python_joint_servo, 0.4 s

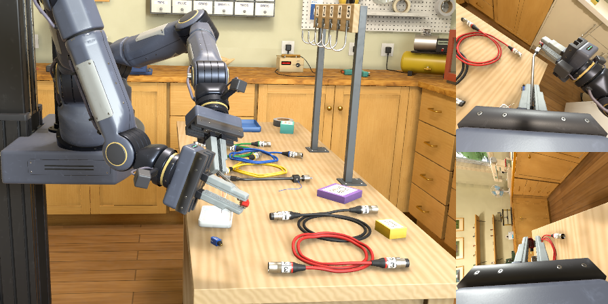R joints 85 33 20 114 130 50 82, 383 -610 929, 87 -39 -30, -32 1 -95, 14. L joints -40 85 42 58 122 -30 26, 356 -453 944, 6 -71 -71, -87 -38 31, 6. Torso joints 531. Base. Camera 294 -1509 1245, 7 97 -25, 100 -7 3
right.servo_j([1.484, 0.578, 0.355, 1.995, 2.260, 0.868, 1.437])
right.gripper.move(0.014)
left.servo_j([-0.703, 1.483, 0.741, 1.010, 2.132, -0.517, 0.462])
left.gripper.move(0.006)
torso.move(0.531)
base.move(0.000, 0.000, 0.000)

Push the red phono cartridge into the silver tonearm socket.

right.servo_j([1.485, 0.577, 0.350, 2.004, 2.252, 0.869, 1.431])
right.gripper.move(0.000)
left.gripper.move(0.000)
